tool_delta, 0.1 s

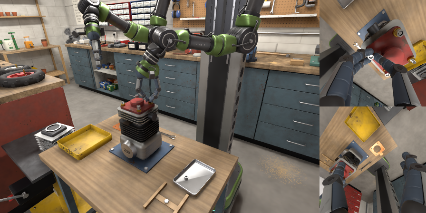R -282 164 833, 0 100 0, -28 0 96, 126, tips 0 -75 146, 12 74 147, -12 74 147. L -53 292 686, 0 100 -1, -98 0 -18, 1, tips 0 9 146, 12 -7 146, -12 -10 146. Base. Camera 549, -2 44 90, 100 4 0

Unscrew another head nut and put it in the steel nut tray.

R500500500500500500500i500500500m500500500 L498499500500502513503t500502500i500498500m500498500 B500500500
